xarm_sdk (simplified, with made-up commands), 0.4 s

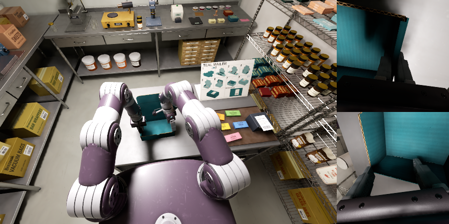R 449 -94 75, -35 -14 -93, 91 20 -37, 82. L 467 119 47, 0 0 -100, -3 100 0, 13. Base. Head -8 56. Camera 12 -9 901, 55 -8 -83, -14 -99 0
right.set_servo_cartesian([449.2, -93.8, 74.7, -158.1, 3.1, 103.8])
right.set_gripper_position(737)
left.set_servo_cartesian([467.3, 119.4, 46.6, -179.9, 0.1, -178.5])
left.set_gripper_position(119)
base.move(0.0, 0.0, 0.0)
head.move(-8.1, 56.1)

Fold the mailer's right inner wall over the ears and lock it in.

right.set_servo_cartesian([452.2, -99.4, 67.5, -159.8, 4.3, 98.7])
right.set_gripper_position(725)
left.set_servo_cartesian([465.2, 121.3, 42.7, -180.1, -0.1, -178.9])
left.set_gripper_position(2)
